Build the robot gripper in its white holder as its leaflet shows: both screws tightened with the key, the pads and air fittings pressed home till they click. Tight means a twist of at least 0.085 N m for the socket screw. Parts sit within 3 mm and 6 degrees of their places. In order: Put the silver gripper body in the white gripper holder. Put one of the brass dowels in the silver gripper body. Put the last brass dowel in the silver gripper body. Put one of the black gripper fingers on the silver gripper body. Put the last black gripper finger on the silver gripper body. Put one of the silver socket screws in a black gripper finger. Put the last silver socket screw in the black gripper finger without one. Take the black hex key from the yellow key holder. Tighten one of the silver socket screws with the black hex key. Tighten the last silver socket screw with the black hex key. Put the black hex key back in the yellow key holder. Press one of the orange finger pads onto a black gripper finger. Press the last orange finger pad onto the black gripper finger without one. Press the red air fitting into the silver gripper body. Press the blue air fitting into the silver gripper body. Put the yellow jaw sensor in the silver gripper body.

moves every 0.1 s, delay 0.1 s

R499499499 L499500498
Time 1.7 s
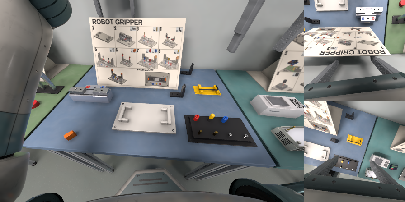C548 R571531324500600500600500507128e622469255 L459531396500600500400500493128e439501322

R499497499 L499498498
R499493499e499494503 L499494498e503496501
R499486499e499487503 L499487498e501488501
R499479498e499479503 L498479497e498480501
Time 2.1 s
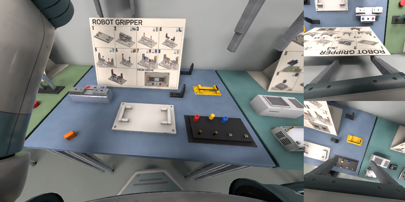C548 R571530324500600500600500507128e621469255 L459531396500600500400500493128e440501322

R499472498e499475502 L498472497e506476501
R499467498e498472502 L499467497e518475500
R499468499e498472502 L500468498e517475500
R499469499e498472502 L500469498e515475500
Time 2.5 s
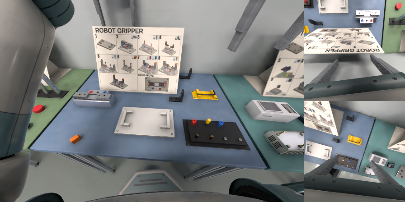C548 R571529324500600500600500507128e622470255 L459529396500600500400500493128e440501321

R499471499e498472503 L499472498e506475501
R498471499e499472503 L498472498e503474501
R499470499e499472503 L498471497e504474501
R499472499e499472503 L498473497e500474501
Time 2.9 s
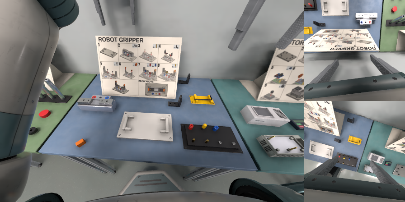C548 R571529324500600500600500507128e621470255 L459529396500600500400500493128e443502321

R500471499e499473503 L499472497e504474501
R499472499e499473503 L499473497e501475501
R499471499e499473503 L499472497e504475501
R499472499e499473503 L499473497e502475501
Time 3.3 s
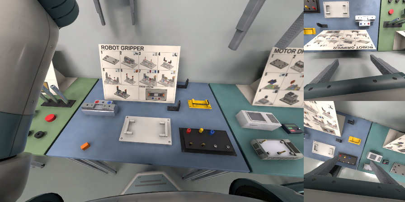C548 R571529324500600500600500507128e621470255 L459529396500600500400500493128e443501321

R499472498e499473503 L499473497e503475501
R499473498e499473503 L499474497e501476501
R499474498e499474503 L498475497e497476502
R499478499e500475504 L498479497e487477502
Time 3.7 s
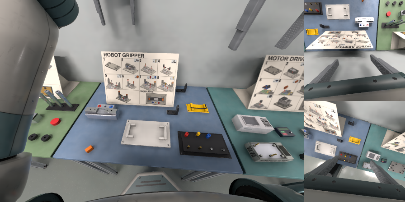C548 R571529324500600500600500507128e621470255 L459529396500600500400500493128e443501321

R498485499e501480504 L498486498e487482502
R498492499 L498493498e492491502
Le500499501
hold
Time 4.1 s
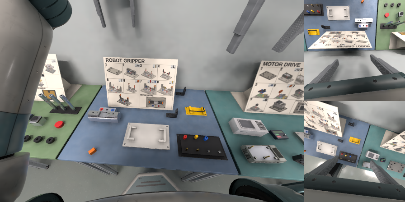C548 R571531324500600500600500507128e622469255 L459531396500600500400500493128e439501322

hold
hold
hold
hold
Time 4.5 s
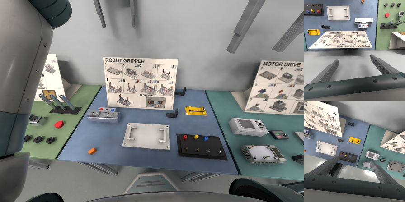C548 R571531324500600500600500507128e622469255 L459531396500600500400500493128e438501322

B495503497
B483509490
B468516481
B457522474
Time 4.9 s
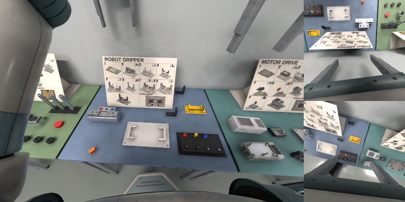C549 R571531323500600499600500507128e621468255 L459532395500600499400500493128e437500320

B451525470
B452525470
B458522474
B470516481
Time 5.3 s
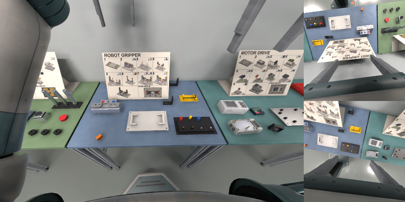C548 R571530324500600501600500507128e622469260 L459530396500600501400500493128e438500325

B485508490
hold
hold
hold
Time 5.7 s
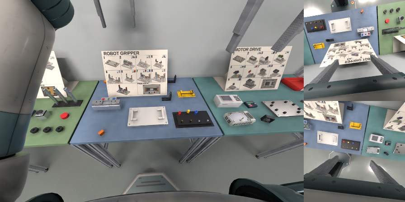C548 R571531325500600500600500507128e622469256 L459531396500600500400500493128e440501322

hold
hold
hold
hold
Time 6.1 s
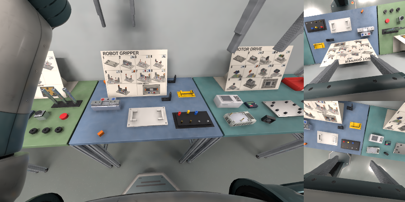C548 R571531324500600500600500507128e622469255 L459530395500600500400500493128e438501322

hold
hold
hold
hold
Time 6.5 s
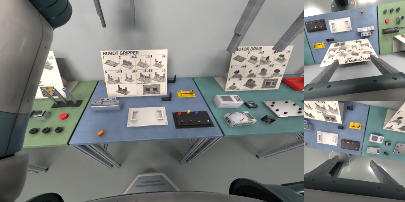C548 R571531324500600500600500507128e622469255 L459531396500600500400500493128e438501321

hold
hold
R501499499
R505499498501500501500
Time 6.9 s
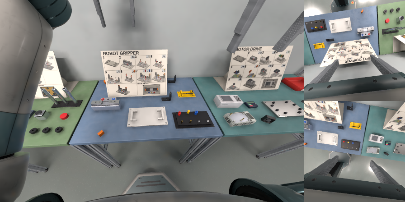C548 R571531324500600500600500507128e622469255 L459531396500600500400500493128e438501322

R510499497
R515500495502500502500
R519500494503499503500e518512488
R524501494504499504500e523517483
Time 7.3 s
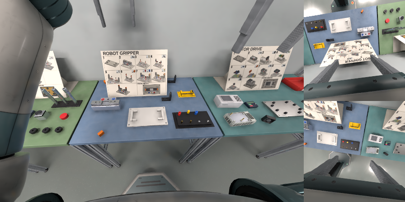C548 R575531323498600501600502507128e625471253 L459531396500600500400500493128e439501322

R528503493505498505500e527521481
R530505492505498506500e531527480
R532508491505497506500e533532479
R532512491506496506500e534537480
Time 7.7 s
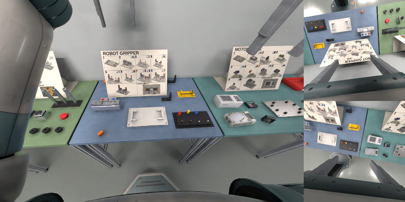C548 R585532321491599507599508509128e634478246 L459531396500600500400500493128e439501322

R531516491506495507500e536542481
R529519492507494508500e536547483
R525522493507493508500e535552486
R521526495507491508500e533557490
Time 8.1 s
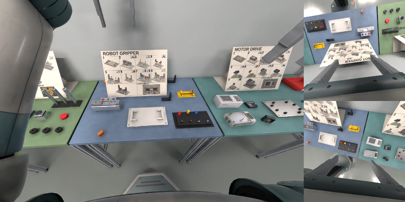C548 R595538319482597513597516516128e646492239 L459531396500600500400500493128e438501322

R516529498507490508500e530560496
R510531501507488508500e528562500
R503531503508487507500e524563507
R496531506509486507500e520563513
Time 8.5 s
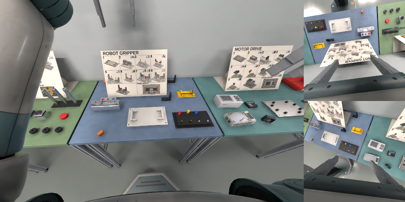C548 R601548319470593519592524530128e657513236 L459531396500600500400500493128e439501322

R489529508509485506500
R483528510509484506500
R477525512509483505500
R473523513509483505500e503553532
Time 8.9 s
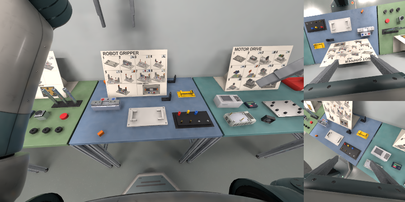C548 R598558322459588522583527548128e664535241 L458531396500600500400500493128e438501322

R470519513510483504500e500549534 Le505502501
R468516512510483504500e498548538
R467512512510484503500e495540536 L499500497
R466510511509484502500e492534539
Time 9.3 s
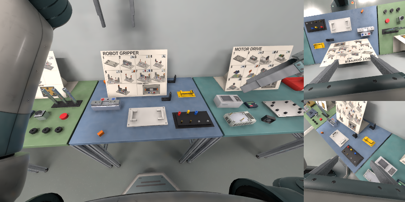C548 R588565327450584522570524567128e664551252 L458531396500600500400500493128e438501322

R467507510509486501500
R470504509508487501500
R473502506507489501500
R477501505506491501500e492515523
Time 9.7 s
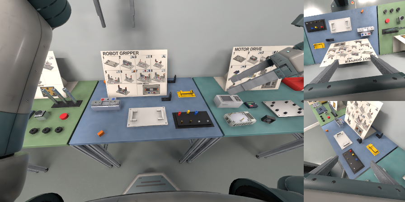C548 R577568330445581522558518580128e662562264 L459531396500600500400500493128e438501322

R481500503505493501500e493510518
R486500502504495500500e495506513
R491499500502497500500
hold
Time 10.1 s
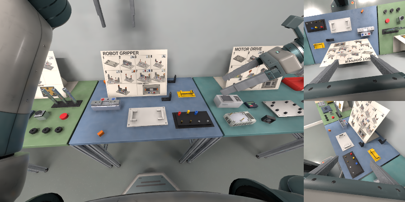C548 R572568332443579521551514585128e659566270 L459531396500600500400500493128e438501322

hold
R499499499
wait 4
R499498498
R498498497
hold
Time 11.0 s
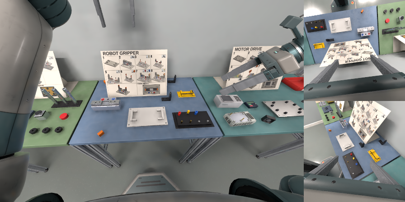C548 R571568332442579521550514585128e659566271 L459531396500600500400500493128e438501322

hold
hold
R497509497500498496483 L495508494500498500500
R495520495500496492460 L491517489500495500496
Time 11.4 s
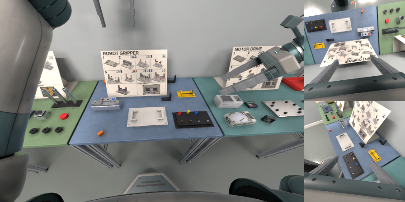C548 R571568332442579521550514585127e659566271 L459531396500600500400500493128e438501322

R491534491500493485460 L486529483500491500500
R488544489499490480481 L482537479500487499500
R488551487498488476460 L480545476500482499494e432518493
R489556486496486473460e476510546 L478552472500475499500
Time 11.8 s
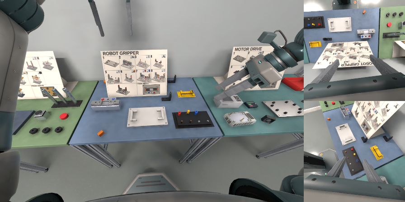C548 R568580329455588516544506589054e656569277 L455541391499600500402499482118e420503321

R491555486495485472487e474501547 L476558469500470499495
R493549486494484471500e472493549 L474562467499466499500
R495538488494485474500e473490545 L473563467499465499494
R496527491494488479500e476489538 L473563467499464499500
